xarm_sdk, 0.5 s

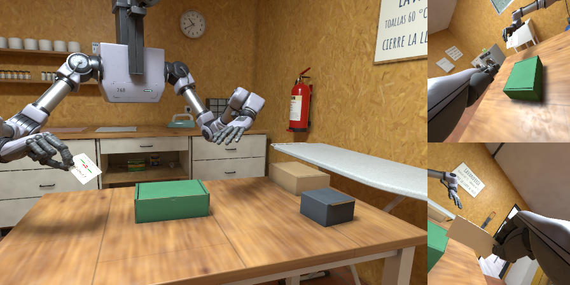R 589 -299 205, 43 66 -62, 34 52 79, 0, tips 15 41 124, 21 54 125, 5 51 125, -12 42 58, -28 39 53. L 541 230 187, 10 -21 -97, -43 87 -24, 29, tips 56 -104 75, 30 -143 97, 5 -153 102, -20 -143 100, -44 -121 87. Base. Camera 1329 -292 380, -86 49 -17, 49 87 2
right.set_servo_cartesian([589.3, -299.2, 204.6, 128.1, 0.0, 146.7])
right.set_gripper_position(0)
right.move_thumb(14.9, 40.9, 123.8)
right.move_index(21.0, 54.1, 124.7)
right.move_middle(5.0, 51.4, 125.0)
right.move_ring(-11.7, 42.4, 57.8)
right.move_little(-27.5, 39.2, 53.1)
left.set_servo_cartesian([541.2, 230.1, 187.0, -166.3, -0.1, -153.6])
left.set_gripper_position(259)
left.move_thumb(56.2, -103.7, 74.5)
left.move_index(30.3, -142.9, 97.2)
left.move_middle(5.0, -153.0, 102.4)
left.move_ring(-19.9, -142.8, 100.2)
left.move_little(-44.0, -120.9, 86.8)
base.move(0.0, 0.0, 0.0)

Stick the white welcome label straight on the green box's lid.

right.set_servo_cartesian([593.0, -167.7, 182.3, 127.6, 0.5, 155.9])
right.move_thumb(13.9, 46.9, 121.8)
right.move_index(21.0, 51.2, 123.9)
right.move_middle(5.0, 48.9, 124.3)
right.move_ring(-11.7, 42.2, 57.3)
right.move_little(-27.5, 39.2, 52.1)
left.set_servo_cartesian([565.7, 215.6, 144.0, -166.0, -0.2, -169.9])
left.move_thumb(55.4, -104.1, 74.4)
left.move_index(30.4, -142.9, 97.1)
left.move_middle(5.0, -153.2, 102.1)
left.move_ring(-19.9, -144.8, 97.2)
left.move_little(-44.1, -122.1, 85.2)
